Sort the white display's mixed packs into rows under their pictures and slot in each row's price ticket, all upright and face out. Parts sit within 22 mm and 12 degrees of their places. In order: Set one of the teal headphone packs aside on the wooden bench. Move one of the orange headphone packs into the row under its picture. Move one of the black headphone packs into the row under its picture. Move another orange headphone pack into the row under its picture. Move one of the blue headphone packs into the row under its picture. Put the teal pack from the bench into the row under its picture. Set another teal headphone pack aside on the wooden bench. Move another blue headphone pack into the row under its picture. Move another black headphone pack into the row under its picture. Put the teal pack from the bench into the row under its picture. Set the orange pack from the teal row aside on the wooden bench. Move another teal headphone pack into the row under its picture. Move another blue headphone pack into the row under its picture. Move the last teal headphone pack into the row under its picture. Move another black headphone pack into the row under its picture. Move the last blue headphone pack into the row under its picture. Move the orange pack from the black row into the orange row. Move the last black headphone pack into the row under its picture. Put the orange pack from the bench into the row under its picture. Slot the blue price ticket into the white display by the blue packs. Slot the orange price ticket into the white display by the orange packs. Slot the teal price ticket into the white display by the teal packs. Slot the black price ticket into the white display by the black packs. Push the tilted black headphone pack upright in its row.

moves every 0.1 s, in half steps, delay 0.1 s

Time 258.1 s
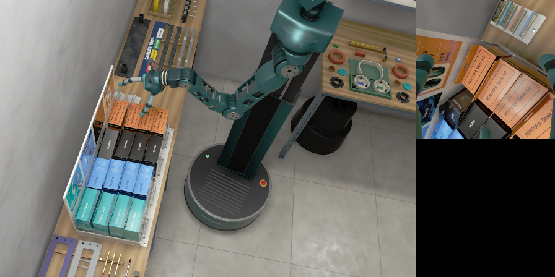C558 R480837496447585503583553482148t500417653i573542652m427542653e577837491

R500484502496500502500t500513500i493496500m507496500
R500464504494500503500i490494500m510494500
R505446506498504500500t500510500i490494500m509495500
R507438509504512498500t500506500i490494500m509495500
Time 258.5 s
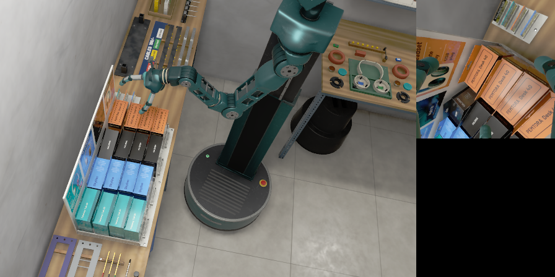C558 R480833496446584501583553481135t500426653i566538653m434538653e576836492

R512454517508522497500t500505500i490494500m509495500
R516476527510530497500t500504500i490494500m509495500
R521490532506534497500t500505500i490494500m509495500
R523496536502536500500t500507500i490494500m509495500
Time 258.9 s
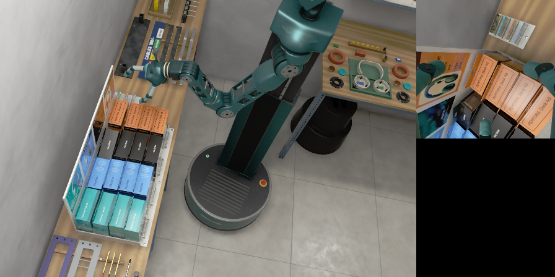C558 R482824500448585512580553472112t500433653i554531653m445532653e570833490

R523500538502538500500t500508500i490494500m509495500
R523500536502538500500t500508500i490494500m509495500
R521500536500538500500t500508500i490494500m510494500
R523500536500538498500t500508500i490494500m510494500
